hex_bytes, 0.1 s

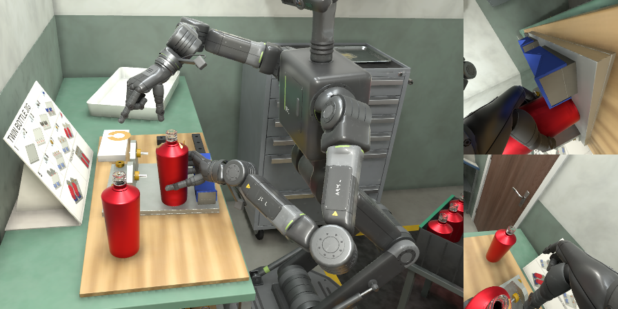R -206 476 1094, -16 98 -13, -74 -21 -64, 72, tips 14 -12 123, 15 106 124, 6 44 74, -10 40 66, -22 39 59. L -138 665 1116, -95 30 -8, 7 -3 -100, 72, tips 15 0 125, 21 -92 128, 4 -83 126, -13 -89 122, -28 -100 105. Base. Camera 762, 2 46 89, 100 -5 0

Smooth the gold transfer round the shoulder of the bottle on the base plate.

80080080080080080040E80080080080080080080080080080080080080080080080080080080080080066580080080080080080080080080080082B800800800800800800800
